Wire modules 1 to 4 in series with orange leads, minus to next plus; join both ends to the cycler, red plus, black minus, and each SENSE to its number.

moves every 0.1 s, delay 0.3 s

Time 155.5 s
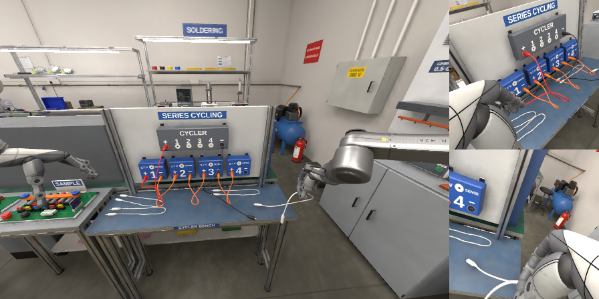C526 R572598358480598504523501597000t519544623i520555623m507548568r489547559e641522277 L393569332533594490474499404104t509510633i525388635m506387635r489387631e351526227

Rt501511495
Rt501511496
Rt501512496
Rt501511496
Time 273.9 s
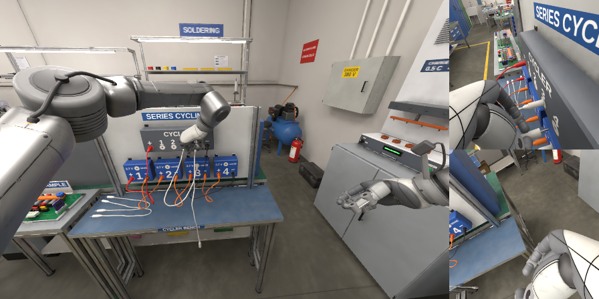C526 R579577323418558499534550580010t517532622i518570624m507547580r489544572e648527223 L469570391504591541598488517001t517465622i520445624m507451566r489453559e432511316

L498500500t501487495i503513492
L498500503500502500500t500488496i502512493
L498501505t500489496i502511493
L498500505t500489496
L498499504500501500500t501489496i499508495r500501501
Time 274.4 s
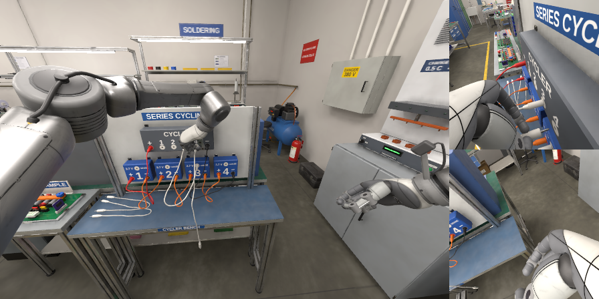C526 R579577323418558499534550580010t517532622i518570624m507547580r489544572e648527223 L469570392504591541598488517001t517465622i520445624m507451567r489453560e432511316

L498498503498501500500t501488497
L499498502t501486496i499509495
L499499500499500499500t501484494i502512492
Lt501482492i503514490
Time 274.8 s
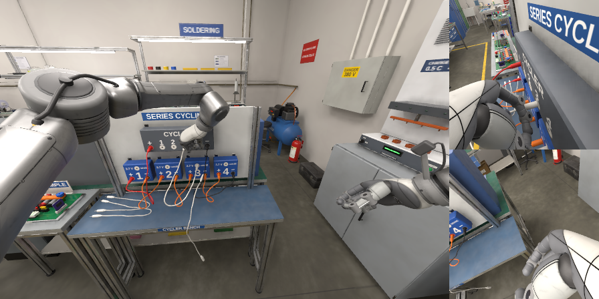C526 R579577323418558499534550580010t517532622i518570624m507547580r489544572e648527223 L468570394505592540598489514000t518460621i522450621m507451567r489453560e433512317

Lt502480491i504516488
Lt503484494i503513491m500499499r500499498
Lt502490496i502507495m500499497
Lt501497499i501501499r500499498
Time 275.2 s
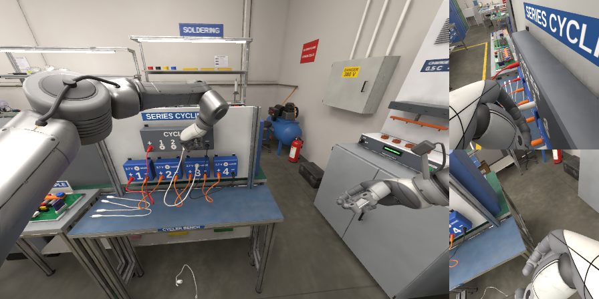C526 R579577323418558499534550580010t517532622i518570624m507547580r489544572e648527223 L468570395505592538598488514000t518459621i521449621m507451567r489454560e433512317

Lt500502500i500496501m500500499
Lm500501503r500501502
Lt500502500m500502506r500502504
Lt501495498i501505497m500502506r500502505
